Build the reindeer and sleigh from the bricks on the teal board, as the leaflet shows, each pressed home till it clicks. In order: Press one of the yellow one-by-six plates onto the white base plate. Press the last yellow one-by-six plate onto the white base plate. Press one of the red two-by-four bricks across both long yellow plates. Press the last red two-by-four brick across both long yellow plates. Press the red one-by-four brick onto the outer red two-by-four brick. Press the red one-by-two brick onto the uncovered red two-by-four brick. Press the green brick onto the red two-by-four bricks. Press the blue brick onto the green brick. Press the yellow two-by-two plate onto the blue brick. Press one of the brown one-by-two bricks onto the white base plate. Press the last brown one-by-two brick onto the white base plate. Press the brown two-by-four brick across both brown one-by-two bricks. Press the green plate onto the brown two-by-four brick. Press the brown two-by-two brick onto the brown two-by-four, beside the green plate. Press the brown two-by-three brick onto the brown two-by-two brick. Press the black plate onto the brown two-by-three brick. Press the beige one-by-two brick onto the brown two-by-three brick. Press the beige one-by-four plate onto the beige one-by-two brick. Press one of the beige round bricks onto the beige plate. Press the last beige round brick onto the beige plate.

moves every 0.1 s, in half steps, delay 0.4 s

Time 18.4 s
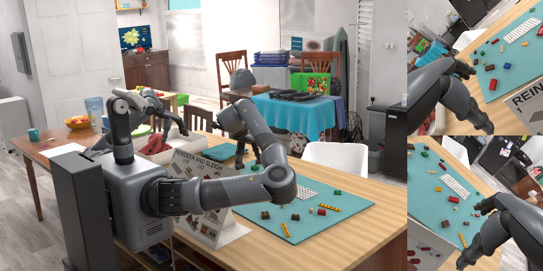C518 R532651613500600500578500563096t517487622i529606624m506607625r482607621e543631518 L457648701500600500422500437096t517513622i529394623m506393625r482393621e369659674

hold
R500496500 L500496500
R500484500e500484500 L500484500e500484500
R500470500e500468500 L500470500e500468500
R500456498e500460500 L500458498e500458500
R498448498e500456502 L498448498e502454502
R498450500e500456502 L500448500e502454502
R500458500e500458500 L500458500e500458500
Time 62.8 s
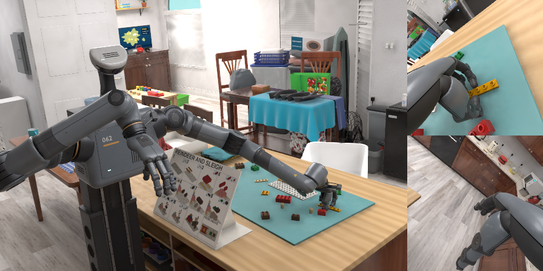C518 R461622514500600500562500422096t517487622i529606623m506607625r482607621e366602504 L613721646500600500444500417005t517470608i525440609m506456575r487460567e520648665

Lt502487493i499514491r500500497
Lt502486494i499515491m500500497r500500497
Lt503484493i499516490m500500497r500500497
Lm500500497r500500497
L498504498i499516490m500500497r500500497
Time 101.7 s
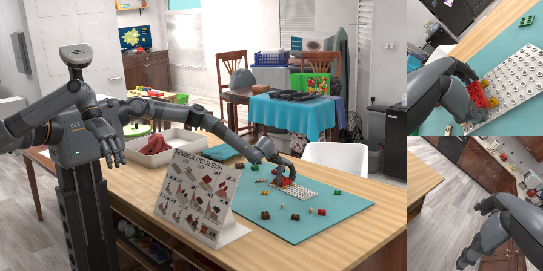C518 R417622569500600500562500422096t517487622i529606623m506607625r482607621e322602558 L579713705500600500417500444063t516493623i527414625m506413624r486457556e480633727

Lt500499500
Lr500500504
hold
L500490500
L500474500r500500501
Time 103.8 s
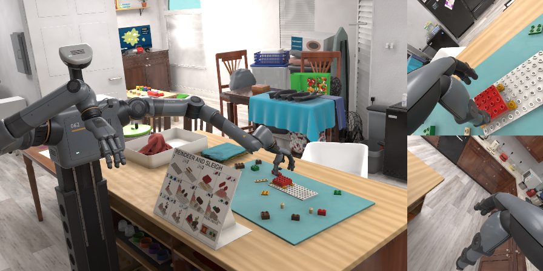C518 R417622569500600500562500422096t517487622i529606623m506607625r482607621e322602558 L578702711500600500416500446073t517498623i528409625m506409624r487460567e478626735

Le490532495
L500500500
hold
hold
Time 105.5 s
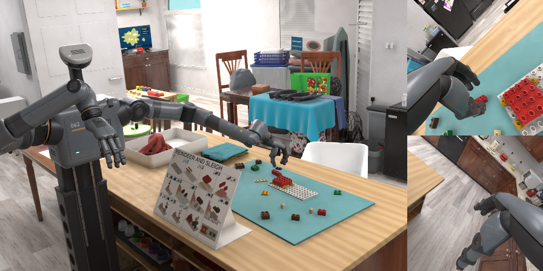C518 R417622569500600500562500422096t517487622i529606623m506607625r482607621e322602558 L575701731500600500413500451034t517478623i526427625m506427624r487460566e469633746

L500512504r500500501
Lt500501500
hold
hold
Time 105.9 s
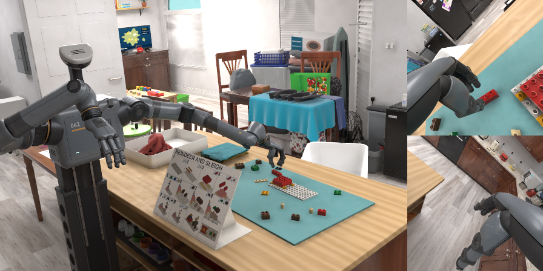C518 R417622569500600500562500422096t517487622i529606623m506607625r482607621e322602558 L574706739500600500412500452024t517472623i525432624m506432624r487460566e467634749

L502516498500502500500
L504532496500504500500
L502536496
L502530498
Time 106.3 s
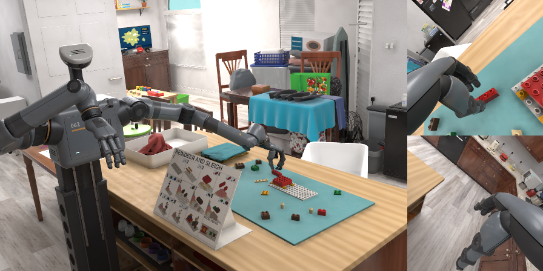C518 R417622569500600500562500422096t517487622i529606623m506607625r482607621e322602558 L574708740500600500412500452029t517476624i526431625m506430624r487460567e467635748

L500518500
hold
hold
hold
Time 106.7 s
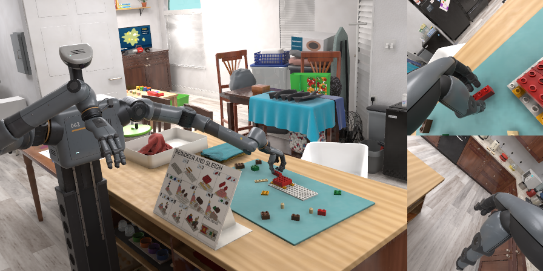C518 R418622569500600500562500422096t517487622i529606623m506607625r482607621e322602558 L575715739500600500411500454029t517476624i526431625m506430624r487460567e467640745

hold
Lt500494500i500505500m500504500
hold
Li499506500m500504500
Lt500496500i499506500m500504500
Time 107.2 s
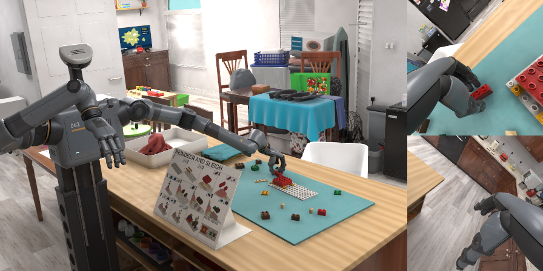C518 R417622569500600500562500422096t517487622i529606623m506607625r482607621e322602558 L575716739500600500411500454029t517476624i526431625m506430624r487460567e467640744

Lt500496500i499506500m500504500
Lt500496500i499506500m500504500
Lt500500499i500501499m500504500
Lt500500499m500504500
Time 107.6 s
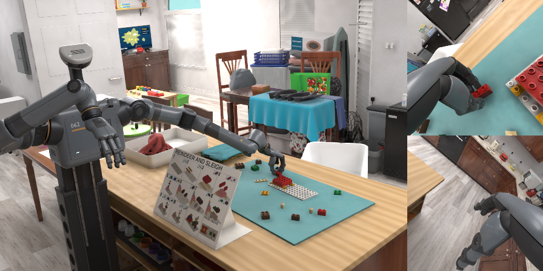C518 R417622569500600500562500422096t517487622i529606623m506607625r482607621e322602558 L575716739500600500411500454017t517470624i525438625m506435624r487460567e467640744

Lt500493498i500505498m500501499
Lt502482495i499510497m500505497r500500498
Lt503473490i499515495m500509495r500500497
Lt504471488i499516494m500512494r500500497
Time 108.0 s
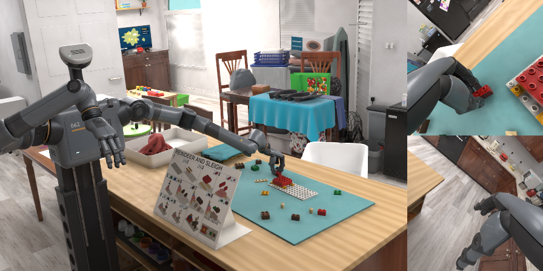C518 R417622569500600500562500422096t517487622i529606623m506607625r482607621e322602558 L575715739500600500411500454014t517470624i525440625m506440625r487460567e467640744

Li499517494r500500497
Lt504472489r500500497
Lr500500497
Lr500500497
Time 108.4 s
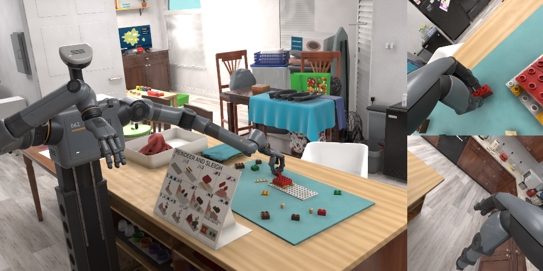C518 R417622569500600500562500422096t517487622i529606623m506607625r482607621e322602558 L575716739500600500411500454010t516467623i525441625m506440624r487460564e467640744

hold
Lr500499497
L498492500
L498480500
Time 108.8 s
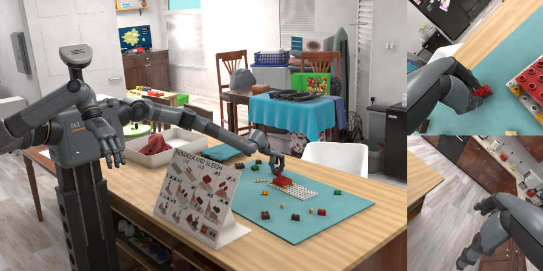C518 R417622569500600500562500422096t517487622i529606623m506607625r482607621e322602558 L575715739500600500411500454010t516466623i525441625m506440624r487460561e467640744

L494460501t505473489r500499499
L486440503e488450537
L478432502
L474436501
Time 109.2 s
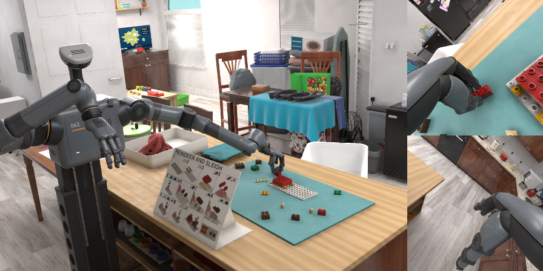C518 R417622569500600500562500422096t517487622i529606623m506607625r482607621e322602558 L575714739500600500411500454010t516466623i525441625m506440624r487459557e467639746

L478450502
L484466500
L490482499
L496492500
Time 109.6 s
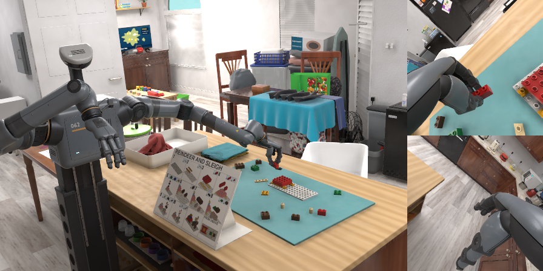C518 R417622569500600500562500422096t517487622i529606623m506607625r482607621e322602558 L570700740500600500411500454010t516466623i525441625m506440624r487458557e464628754

L500498500
hold
hold
B503500500
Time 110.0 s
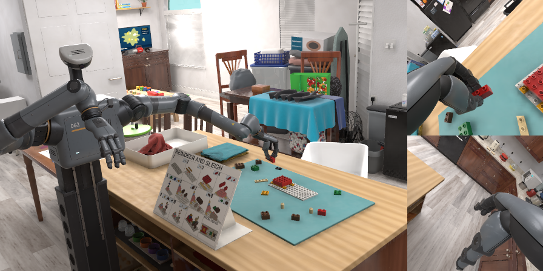C518 R417622569500600500562500422096t517487622i529606623m506607625r482607621e322602558 L568695740500600500411500454010t516466623i525441625m506440624r487458557e462624757

B512500500
B524500501
B536500501
B546500500
B555500500
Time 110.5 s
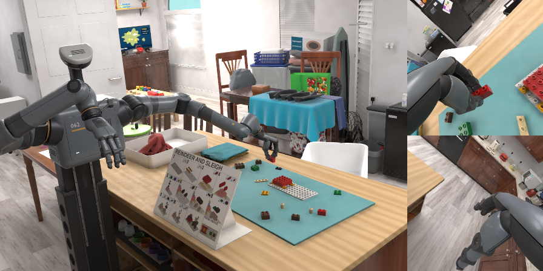C518 R418621568500600500562500422096t517487622i529606623m506607625r482607621e324602556 L568695739500600500411500454010t516466623i525441625m506440624r487458557e463624755

B560500501
B562500501
B561500501
B559500501
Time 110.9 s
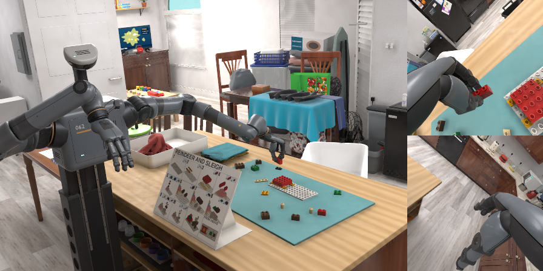C518 R429622555500600500563500422096t517487622i529606623m506607625r482607621e336602541 L579695726500600500411500453010t516466623i525441625m506440624r487458557e475624740

B553500501
B545500501
B535500501
B523500501
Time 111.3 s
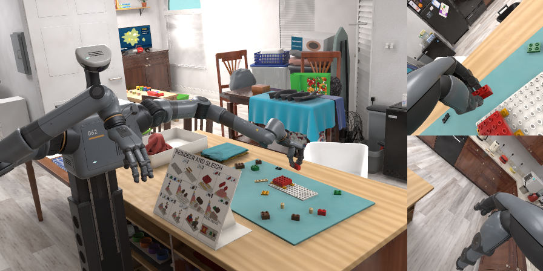C518 R445622536500600500563500422096t517487622i529606623m506607625r482607621e350602525 L594696708500600500412500453010t516466623i525441625m506440624r487458557e488624724

B510500500
hold
hold
Lt506472489r500499499
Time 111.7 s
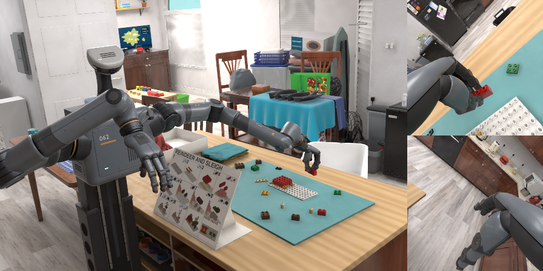C518 R459622519500600501563501422096t517487622i529606623m506607625r482607621e363602509 L608696692499600500412500453010t516466623i525441625m506440624r487458557e501624709

hold
hold
hold
hold
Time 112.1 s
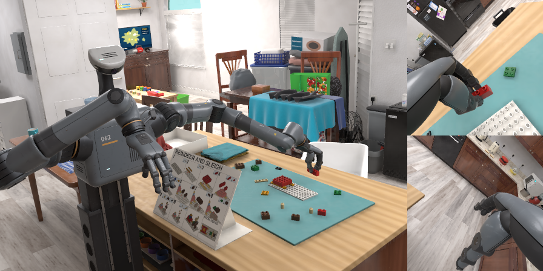C518 R459621519500600500563500422096t517487622i529606623m506607625r482607621e364602507 L608695691500600500412500453010t516466623i525441625m506440624r487458557e502624707

hold
hold
L494492503500510500500
L485484509500522500500
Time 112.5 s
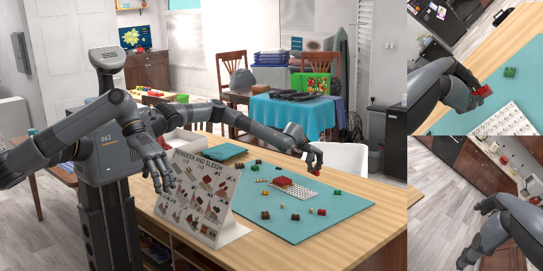C518 R460622518500600501563500422096t517487622i529606623m506607625r482607621e364602507 L609696690500600500412500453010t517466623i525441625m506440624r486457556e502624707

L477486514500530500500
L470490519500534500500
L468494521500534500500
L468500519498534500500e459500528
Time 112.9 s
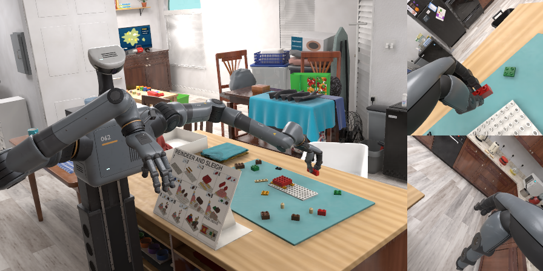C518 R460622518500600501563500422096t517487622i529606623m506607625r482607621e364602507 L608694691500600500409500458010t517466623i525441625m506440624r486457556e500622709

L470502519500534500500e461512524
L470502519500534502500e462518520
L468504519500534502500e466518517
L470504521500534500500e464518515
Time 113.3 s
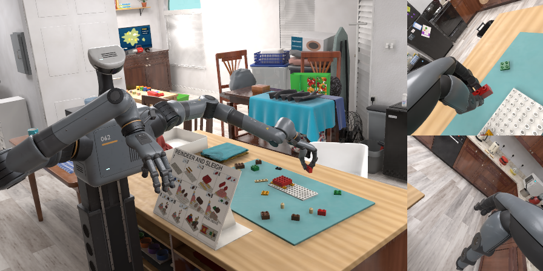C518 R459622519500600500563500422096t517487622i529606623m506607625r482607621e364602507 L602693695500600500402500479010t518466623i525441625m506440624r486457556e494620714

L468506521500534500500e471522511
L468508519500534502500e471526507
L470508519500534502500e476530504
L470508519500534500500t504473488i498518492m500511495e476534502
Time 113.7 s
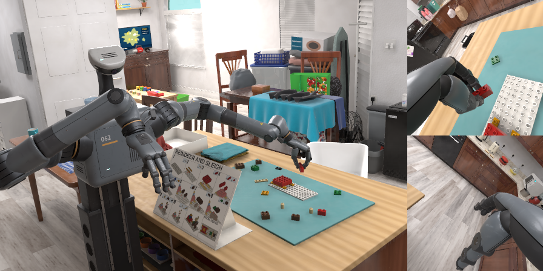C518 R460622518500600500563500422096t517487622i529606623m506607625r482607621e364602507 L594693699500600500400500509010t518466623i525441625m506440624r486457556e483624720

L468508519500534500500e482536498
L468510519500536502500
L468512519500536502500
L470512519500534500500
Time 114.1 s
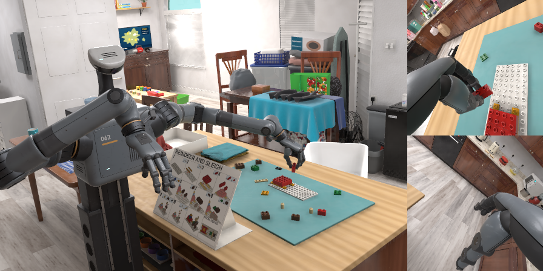C518 R459622518500600500563500422096t517487622i529606623m506607625r482607621e364602507 L588695703500600500405500531010t518466623i525441625m506440624r486457556e478629721

L472514519500534500500
L472516519500534502500
L472518517502534502500
L474522516502534500500
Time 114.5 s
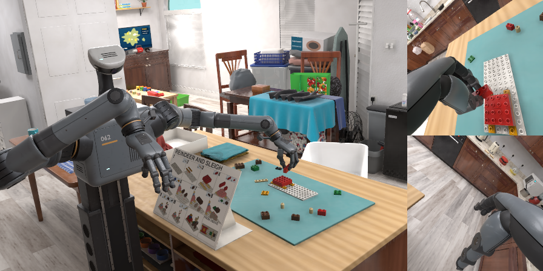C518 R459622518500600500563500422096t517487622i529606623m506607625r482607621e364602507 L581697707500600500417500555009t517466623i525441625m506440624r486457556e475635721

L481524510500524500500
L492522503498514502500
L496512502500508502500
hold
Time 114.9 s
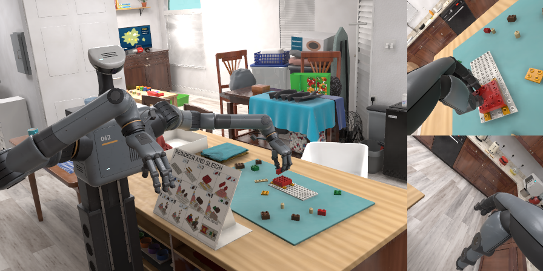C518 R459622518500600500563500422096t517487622i529606623m506607625r482607621e364602507 L575700711500600500434500575009t517466623i525441625m506440624r486457556e475637720

L500500500
hold
L500500500
L502504500496498500500
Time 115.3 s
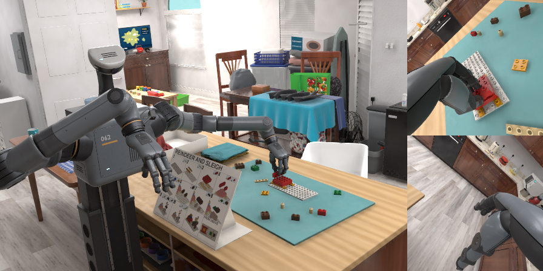C518 R460622518500600500563500422096t517487622i529606623m506607625r482607621e364602507 L573705713500600500445500583009t517466623i525441625m506440624r486457556e477639718

L502508500492496501500
L502508500
L502506502
L500506502
L498508500
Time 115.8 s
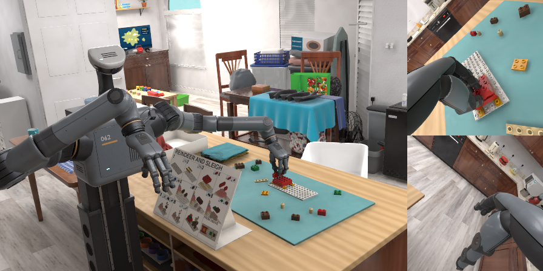C518 R459622518500600500563500422096t517487622i529606623m506607625r482607621e364602507 L573705713500600499444501583009t517466623i525441625m506440624r486457556e477640718

L498510500
L498516500
L498520500
L498526502
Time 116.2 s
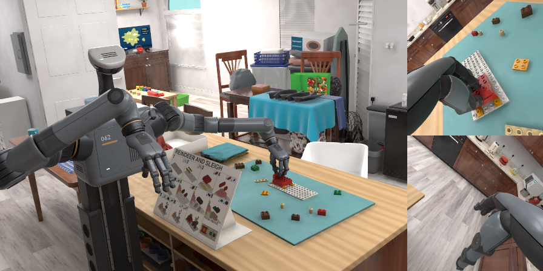C518 R459622518500600500563500422096t517487622i529606623m506607625r482607621e364602507 L573707713499600496443503582009t517467623i525441625m506440624r486457556e478641717

L498530502
L498534502t503472489i499516494
L498534502
hold
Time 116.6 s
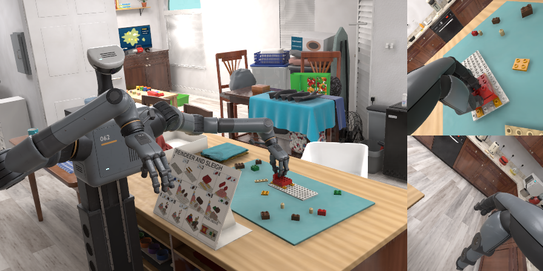C518 R459622518500600501563500422096t517487622i529606623m506607625r482607621e364602507 L573707713500600496443503582009t517467623i525441625m506440623r486457556e479641717

L498522502
L500514502
L500510502
L500504502
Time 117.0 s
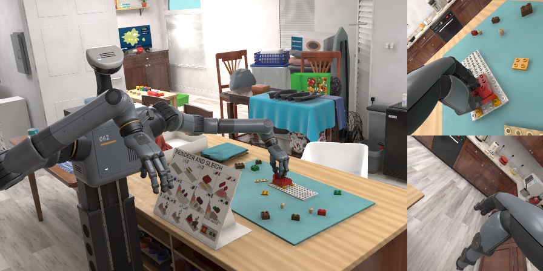C518 R458622518501600501563500422096t517487622i529606623m506607625r482607621e364602507 L573708712500600496443503582009t516467623i525442625m506441623r486457556e479642716

hold
L500504502
hold
hold
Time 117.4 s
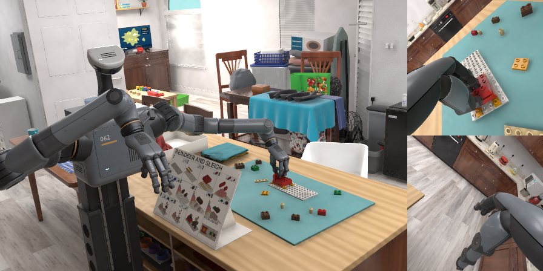C518 R459622518500600501563500422096t517487622i529606623m506607625r482607621e364602507 L573708712500600497443503582009t516467623i525441625m506441623r486457556e479642717

L500502500
L500498500500498500500
hold
hold
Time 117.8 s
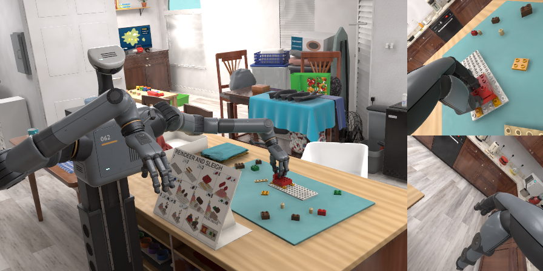C518 R459622518500600500563500422096t517487622i529606623m506607625r482607621e364602507 L573707713499600496443503582010t516467623i525441625m506440623r486457556e479642717

L498500498
L498502498
L500504500e504494502
L500508500
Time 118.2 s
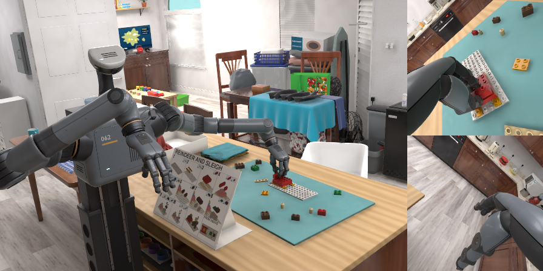C518 R459622518500600500563500422096t517487622i529606623m506607625r482607621e364602507 L573707713499600496443503582010t516467623i525441625m506440623r486457556e478642717

L500512502
L500516502
L500522502
L500526502
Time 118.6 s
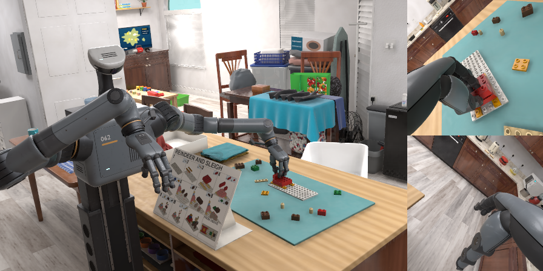C518 R459622518500600500563500422096t517487622i529606623m506607625r482607621e364602507 L573708712500600496443503582010t516467623i525441625m506440623r486457556e478641717

L500530502
L500534502
L500534504
L500532504
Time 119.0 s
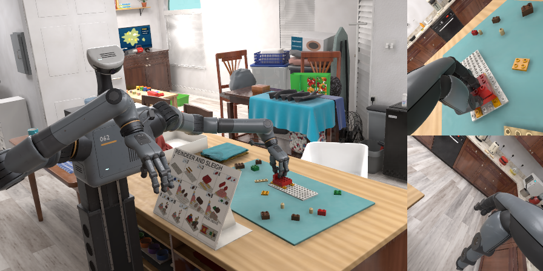C518 R459622518500600501563500422096t517487622i529606623m506607625r482607621e364602507 L573708712500600497443503582009t516467623i525441625m506440623r486457556e479641717

L500526504500500504500
L500520504
L500512502
L500508502
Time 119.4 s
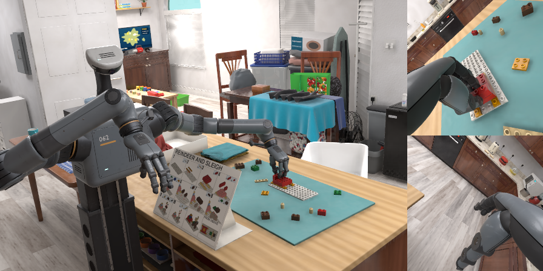C518 R458622518501600501563500422096t517487622i529606623m506607625r482607621e364602507 L573708712501600496443504582009t516467623i525442625m506440623r486457556e479642716

L500506502
hold
hold
L502502502496500502500
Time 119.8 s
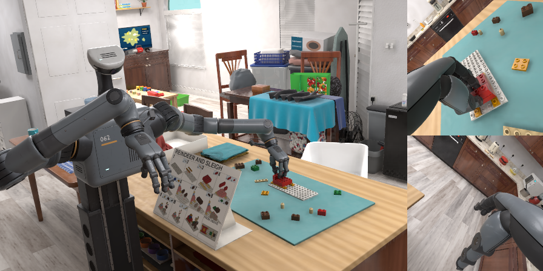C518 R459622518500600500563500422096t517487622i529606623m506607625r482607621e364602507 L573708712500600496443503582009t516467623i525441625m506440623r486457556e478641717

L502498502494500503500
L502496500
L504498498498500500500
hold
L500502498
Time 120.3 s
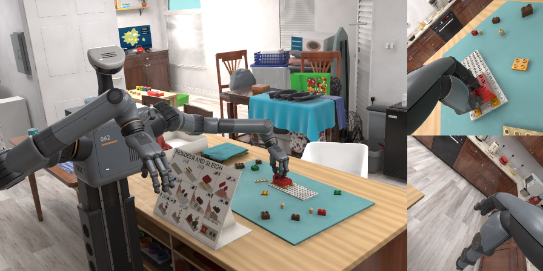C518 R459622518500600500563500422096t517487622i529606623m506607625r482607621e364602507 L573708712499600494443504582010t516467623i525441625m506440623r486457556e479642716

L500504498
L500508500
L500510500
L500516500
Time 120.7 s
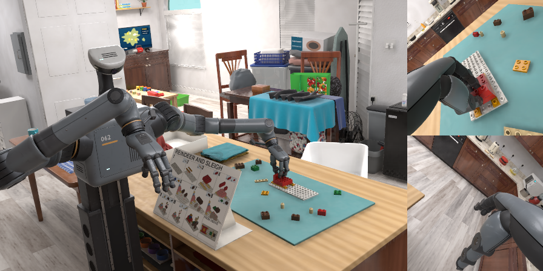C518 R459622518500600500563500422096t517487622i529606623m506607625r482607621e364602507 L573708712498600493443505582010t516467623i525441625m506440624r486457556e480642716

L500520502
L500526502
L500530502
L500534502
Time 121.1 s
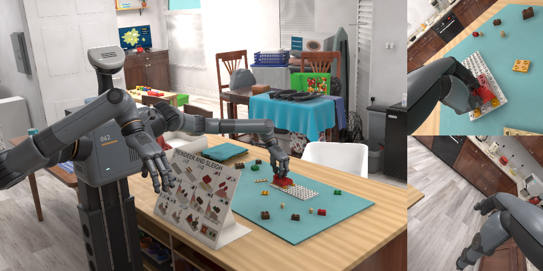C518 R459622518500600500563500422096t517487622i529606623m506607625r482607621e364602507 L573708712499600493443505582010t516467623i525441625m506440623r486457556e480642716

L500536502
hold
L500528502
L500522502
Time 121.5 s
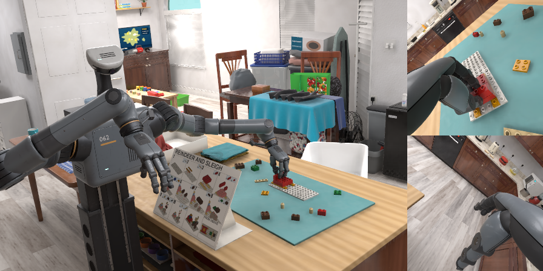C518 R458622518501600501563500422096t517487622i529606623m506607625r482607621e364602507 L573708712500600492443506582009t516467623i525441625m506440623r486457556e481643715

L500516502
L500510502
hold
hold
